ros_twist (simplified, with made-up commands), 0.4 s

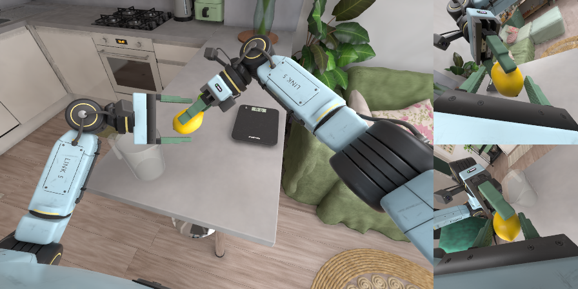R 448 197 226, -44 68 -59, 84 7 -54, 53. L 445 201 218, 49 -84 -23, -62 -15 -77, 83. Camera 98 22 533, 66 19 -72, 28 -96 0

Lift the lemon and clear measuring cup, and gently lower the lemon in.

right_twist: {linear: {x: 0.001, y: -0.001, z: 0.000}, angular: {x: 0.00, y: 0.00, z: 0.00}}
right_gripper: {position: 0.048}
left_twist: {linear: {x: -0.081, y: 0.169, z: 0.036}, angular: {x: 0.02, y: 0.17, z: -0.02}}
left_gripper: {position: 0.073}
